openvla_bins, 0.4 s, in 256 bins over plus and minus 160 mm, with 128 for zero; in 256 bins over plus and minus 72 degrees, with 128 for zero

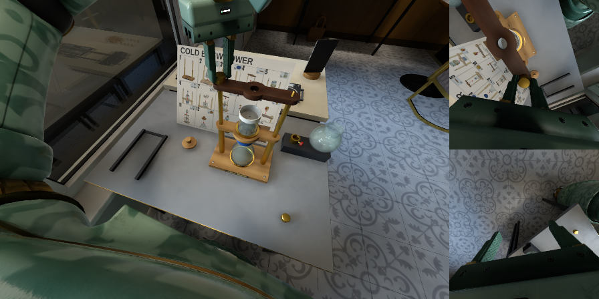R 534 52 245, 0 56 83, -75 55 -37, 98. L -10 -164 322, 0 55 83, -88 40 -27, 25. Base. Head 22 57. Camera 511, 0 -55 -84

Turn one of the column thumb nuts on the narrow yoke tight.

128 128 128 128 128 128 226 127 128 128 128 161 176 0 128 128 128 128 128
